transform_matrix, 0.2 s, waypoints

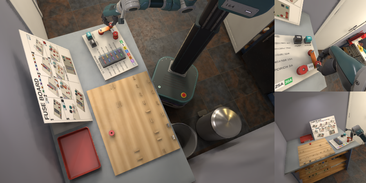R 146 -527 69, 0 0 -100, 3 -100 0, 12, tips 14 36 122, 23 61 124, 6 64 124, -10 42 58, -21 41 52. Base. Camera 796 -244 1045, -32 -2 -95, -31 95 8
matrix: 1.000 0.031 0.003 0.146 0.031 -1.000 -0.002 -0.527 0.002 0.003 -1.000 0.069; gripper: 0.012; thumb: 0.014 0.036 0.122; index: 0.023 0.061 0.124; middle: 0.006 0.064 0.124; ring: -0.010 0.042 0.058; little: -0.021 0.041 0.052
base: 0.000 0.000 0.000

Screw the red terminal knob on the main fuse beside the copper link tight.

matrix: 0.905 -0.426 -0.010 0.146 -0.426 -0.905 0.000 -0.528 -0.009 0.005 -1.000 0.065; gripper: 0.000; thumb: 0.016 0.043 0.121; index: 0.023 0.060 0.124; middle: 0.006 0.059 0.122; ring: -0.011 0.043 0.056; little: -0.021 0.042 0.052
